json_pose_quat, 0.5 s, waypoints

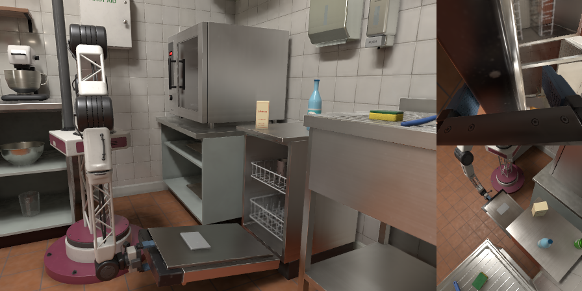R 56 -517 213, 97 -26 0, 0 0 100, 94. Camera -487 -1584 951, 64 74 -20, 76 -65 1
{"arm": {"position": [0.056, -0.517, 0.213], "rotation": [0.560, 0.562, 0.432, 0.430], "gripper": 0.094}}

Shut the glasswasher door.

{"arm": {"position": [0.075, -0.523, 0.306], "rotation": [0.560, 0.562, 0.431, 0.430]}}
